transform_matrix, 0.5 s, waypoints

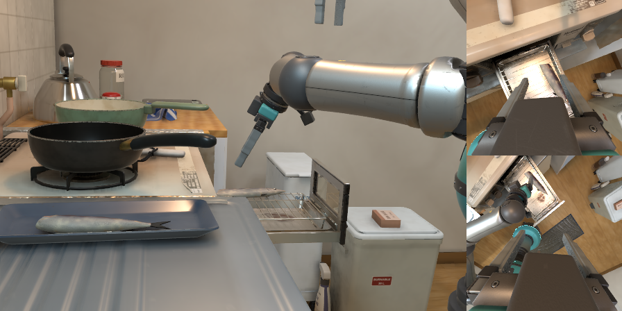R 438 -190 1109, 0 0 -100, 0 -100 0, 80. L 572 -81 804, 48 6 -88, 43 -89 17, 68. Camera -108 885 1061, 58 -79 -21, -80 -60 4
right matrix: 1.000 0.000 0.001 0.438 0.000 -1.000 -0.001 -0.190 0.001 0.001 -1.000 1.109; gripper: 0.080
left matrix: 0.768 0.427 0.478 0.572 0.457 -0.887 0.058 -0.081 0.449 0.174 -0.877 0.804; gripper: 0.068

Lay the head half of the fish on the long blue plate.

right matrix: 1.000 0.000 0.000 0.438 0.000 -1.000 0.000 -0.190 0.000 0.000 -1.000 1.109
left matrix: 0.767 0.401 0.501 0.581 0.449 -0.893 0.026 -0.132 0.458 0.205 -0.865 0.764
